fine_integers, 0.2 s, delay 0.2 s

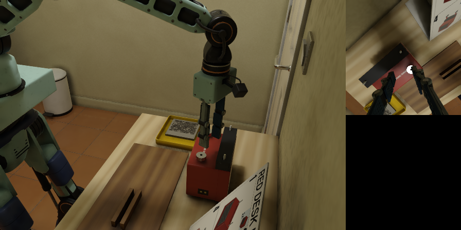R 656 34 195, 0 0 -100, -41 -91 0, 44. Base. Camera 745 -616 660, -24 81 -53, 96 29 0
65564,3414,19539,-30698,6621,-55,4391,0,0,0

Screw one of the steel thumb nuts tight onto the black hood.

63633,1778,19362,-31450,901,-40,4393,-13,-6,2
